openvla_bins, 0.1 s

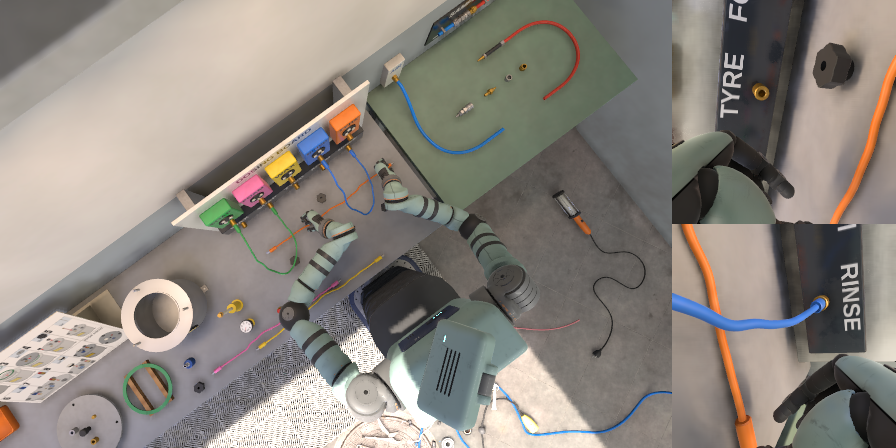R 184 -208 1302, 39 -37 84, -69 -72 0, 13, tips 12 21 105, 13 57 105, 5 36 62. L -104 3 1275, -47 32 82, 55 83 -1, 13, tips 13 -21 105, 13 -58 105, 5 -36 62. Base. Camera 1323, -1 -6 -100

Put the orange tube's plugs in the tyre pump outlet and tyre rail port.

129 128 133 128 128 128 42 128 128 128 128 128 128 128 128 128 128 128 128 128 128 128 42 128 128 128 128 128 128 128 128 128 128 128 128
